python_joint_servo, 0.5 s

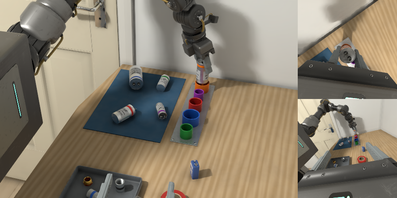R joints 50 39 -31 114 -53 28 -108, 467 -74 213, -10 99 -7, 99 10 -4, 110. L joints -32 127 10 102 -51 6 -14, 502 588 95, 25 21 -95, 66 -75 1, 41. Torso joints 603. Camera 633 -649 847, -20 79 -58, 97 25 0
right.servo_j([0.873, 0.676, -0.548, 1.992, -0.927, 0.490, -1.891])
right.gripper.move(0.110)
left.servo_j([-0.567, 2.216, 0.172, 1.773, -0.883, 0.108, -0.246])
left.gripper.move(0.041)
torso.move(0.603)

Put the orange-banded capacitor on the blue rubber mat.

left.servo_j([-0.535, 2.231, 0.170, 1.768, -0.904, 0.138, -0.250])
left.gripper.move(0.031)
